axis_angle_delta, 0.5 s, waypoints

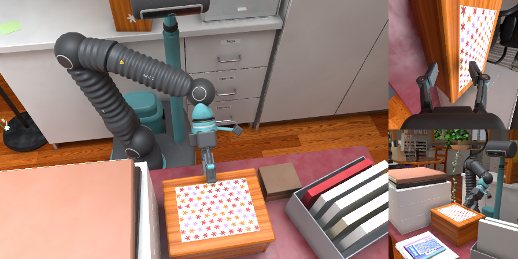R 334 220 733, 70 1 -72, 72 2 70, 65. Camera 740 131 1523, -58 7 -81, 13 99 -1

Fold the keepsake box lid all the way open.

position: 1.4 0.0 0.8; rotation: -0.39 -0.92 -0.01 0.8
